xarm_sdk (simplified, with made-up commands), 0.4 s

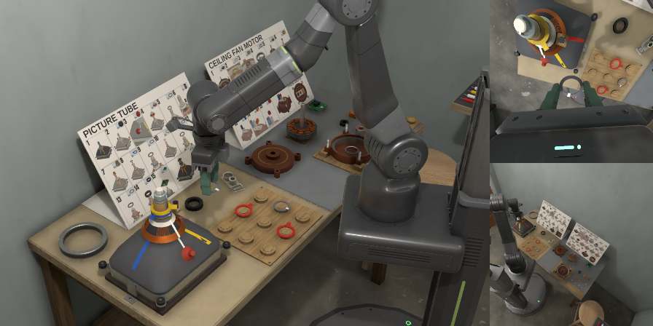R 482 155 250, 0 0 -100, -7 -100 0, 46. Base. Camera 152 1361 1198, 16 -80 -58, -98 -20 0
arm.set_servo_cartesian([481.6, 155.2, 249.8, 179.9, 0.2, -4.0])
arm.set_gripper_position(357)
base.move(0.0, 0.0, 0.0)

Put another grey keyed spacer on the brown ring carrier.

arm.set_servo_cartesian([574.1, 198.5, 278.0, 179.8, 0.2, -3.2])
arm.set_gripper_position(290)
base.move(0.1, 0.0, 0.0)
